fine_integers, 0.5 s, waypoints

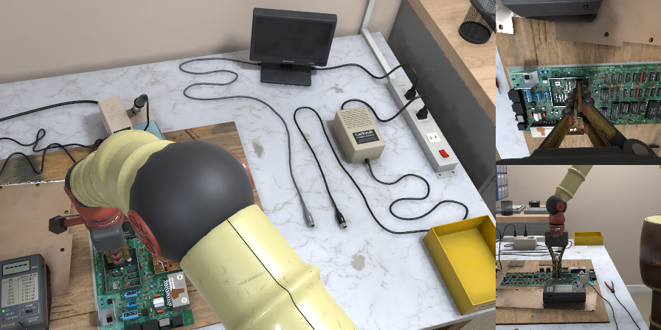R 650 -221 42, 0 -1 -100, 71 -71 0, 0. Camera 241 70 1017, 25 -53 -81, -86 -50 6
65013,-22116,4191,28968,12032,-53,0

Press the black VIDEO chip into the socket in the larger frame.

65046,-22218,3539,28937,12018,-20,35
